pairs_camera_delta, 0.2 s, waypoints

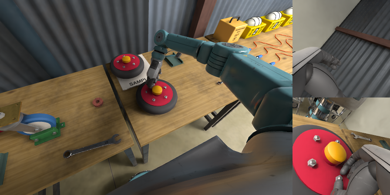R 38 -68 646, 0 59 81, -51 69 -51, 6, tips 17 32 106, 18 62 108, 6 44 74. L -552 -115 -35, -35 -77 53, 90 -12 41, 96, tips 15 12 123, 21 -106 124, 4 -106 125. Base. Head -25 54. Camera 535, 0 -59 -81

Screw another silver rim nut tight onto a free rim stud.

R: rotation rx=+0.0 ry=+0.6 rz=+0.8 grip=-2 thumb thumb_x=+0 thumb_y=+3 thumb_z=+0 index index_x=+0 index_y=-3 index_z=+0 middle middle_x=+0 middle_y=+0 middle_z=+0 | L: position x=-1 y=+0 z=+0 | base forward=+0 left=+0 turn_left=+0.0
